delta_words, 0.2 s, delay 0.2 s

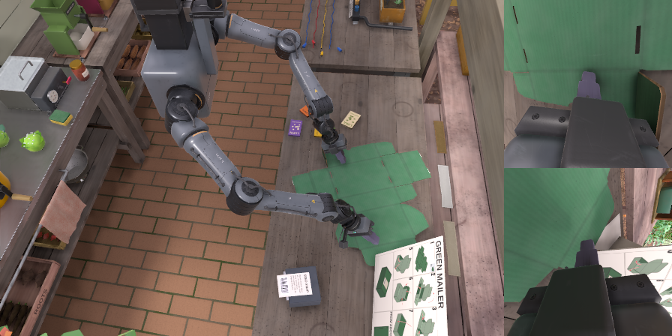R 332 1348 507, 68 69 -25, 64 -73 -24, 0. L 268 1391 892, 43 86 -28, -88 47 9, 0. Base. Camera 1408, -8 85 53, 100 9 0

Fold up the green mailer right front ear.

R right 13 down 12 near 11 L down 17 tipaway 0 open 1 B500500500
